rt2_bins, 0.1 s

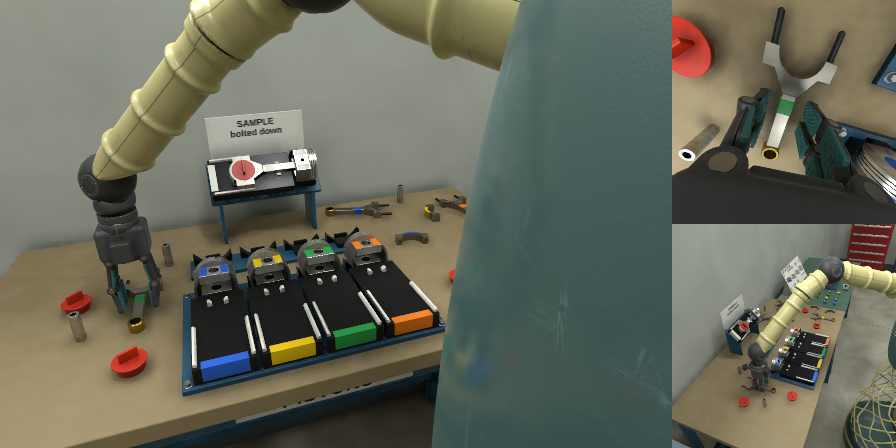R 846 172 29, 0 1 -100, -27 -96 -1, 44. Base. Camera 61 226 473, 77 -49 -41, -55 -83 -4

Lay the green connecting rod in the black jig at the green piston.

0 128 128 128 128 128 128 231 128 128 128
